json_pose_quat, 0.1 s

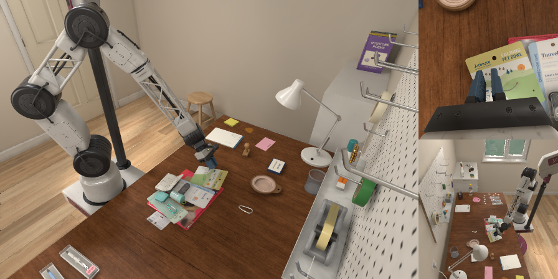R 446 370 67, 62 4 -79, 9 -100 2, 14. Camera 961 -424 901, -46 67 -58, 82 57 1
{"arm": {"position": [0.446, 0.370, 0.067], "rotation": [0.004, -0.944, -0.049, -0.327], "gripper": 0.014}}

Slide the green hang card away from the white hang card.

{"arm": {"position": [0.443, 0.371, 0.038], "rotation": [-0.007, -0.943, -0.052, -0.328]}}
